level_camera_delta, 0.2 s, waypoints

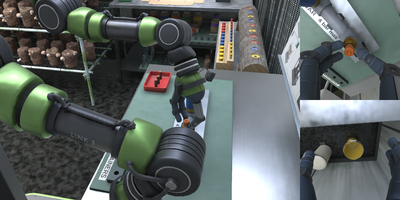R -42 530 294, 0 100 0, 98 0 -21, 126, tips 0 -75 146, 12 74 147, -12 74 147. L 80 497 597, -2 100 3, 52 4 -85, 24, tips 0 22 145, 12 -20 147, -12 -20 146. Base. Camera 617, -2 58 81, 100 4 0

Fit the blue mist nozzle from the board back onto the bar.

R500500500500500500500 L500492500500500500501t500500500i500499500m500499500 B500500500
